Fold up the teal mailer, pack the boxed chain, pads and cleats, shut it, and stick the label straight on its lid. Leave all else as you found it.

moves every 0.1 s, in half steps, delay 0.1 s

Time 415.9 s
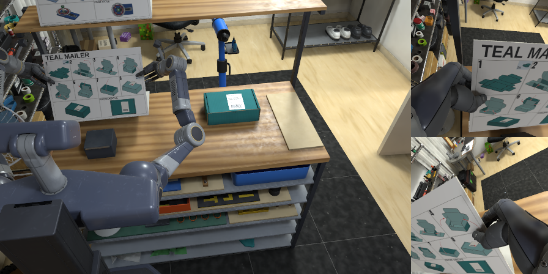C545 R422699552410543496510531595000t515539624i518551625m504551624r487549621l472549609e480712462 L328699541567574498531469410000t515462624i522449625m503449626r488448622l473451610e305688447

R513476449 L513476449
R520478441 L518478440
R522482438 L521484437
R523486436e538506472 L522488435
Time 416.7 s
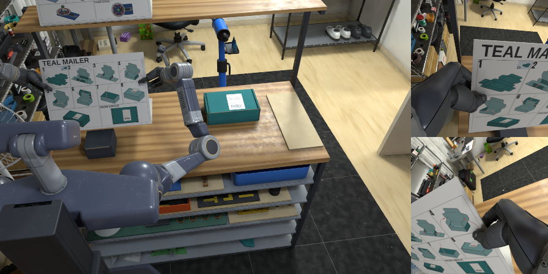C545 R429693528410543496510530595000t515539624i517552625m504551624r487549622l471548609e495718451 L336692517567574498531469410000t515462624i522449625m503449625r488448621l473451610e286691432

R524502429 L524502429e477508471
R524502432t499523490i498487495 L524500432e485514483
R521500440i497489496m500497499 L520500441499500502500e490506487
R516500451i498488495l501500500 L516502451e491498485
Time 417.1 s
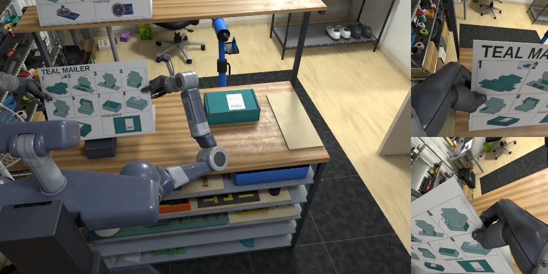C545 R435692511410543496510531595000t516539624i521552626m504551624r487549622l471548609e503724441 L341692501567574498532469410000t515462624i522449625m503449626r488448622l473451610e279694424

R510500472i499485493 L508502471e496494492
R503502490 Le502494501
hold
Rt499522491i500484493m501496498r501497499l501499499
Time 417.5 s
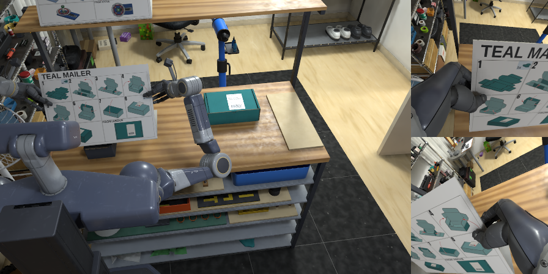C545 R437692506410543496510531595000t515539624i519552626m503551625r487550622l472548609e504725439 L343692496567575498532469410000t515462624i522449625m503449626r488448622l473451610e278695422

L500500497
Ri501483493
Ri502482492 Le505502509
Le511520522
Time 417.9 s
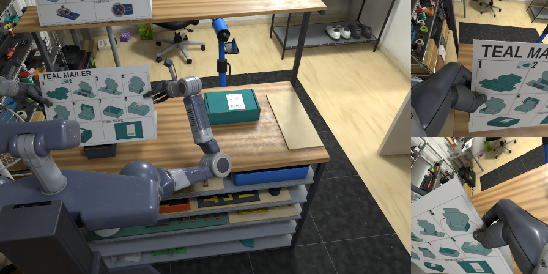C545 R437693506410543496510531595000t515539624i520552626m504551625r487550622l471548609e504725439 L343692496567575498531469410000t515462624i522449625m503449626r488448622l473451610e279695423

Ri499486494 Le518534532
Lt503477490i498511495m502509495r500504498e519528531
Rt499523490i498488495
hold
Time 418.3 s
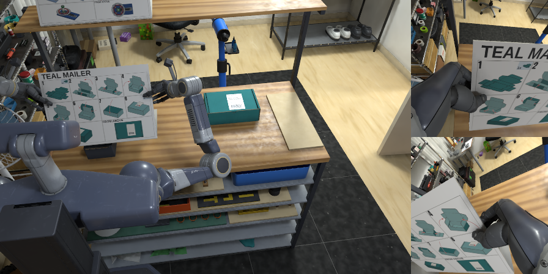C545 R437693507410543496510531595000t516539624i523552626m504551625r487550622l472548609e504725439 L343692496567574498531469410000t515462624i521449625m504449626r487448622l473451610e281702428

hold
B500498500
B499492500
B498484500
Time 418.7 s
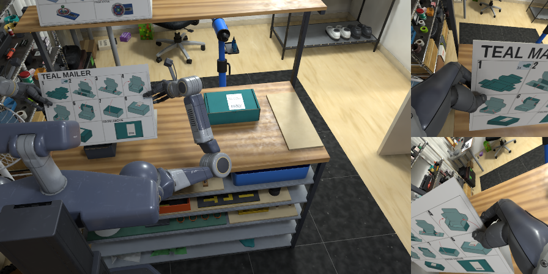C545 R437692506410543496510531595000t516539624i523552626m504551625r487550622l472548609e505725439 L343692496567574498531469410000t515462624i521449625m505449626r487448622l473451610e283702428

B498476500
R510502498502500501500 B497468500
Ri497487494r501496498l501500500 B496461500
B495454500
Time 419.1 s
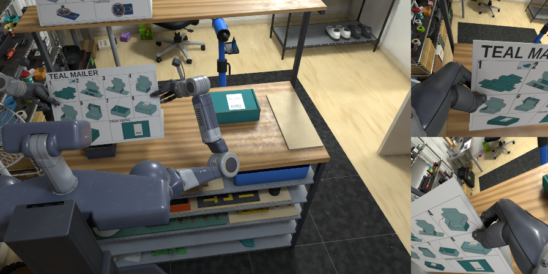C545 R446693507410543496510531595000t516539624i523552626m504551625r487550622l472548609e514725439 L353692496567574498531469410000t515462624i521449625m505449626r487448622l473451610e292701428

Ri498486494 B495449500
Rt499522491i499484493 B495444500
B494439500
B494436500
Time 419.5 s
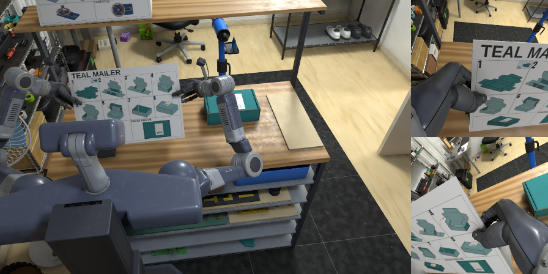C545 R469693507410543496510530595000t515539624i521552626m504551625r487549622l472548609e536726439 L375692496567574498531469410000t515462624i521449625m505449626r487448622l473451610e314701428

Ri500482492m500495497 B493434500
R503500497 B493433499
B493432500
Ri498486494m500496498 Li499510495m500508495r501505498 B494433500
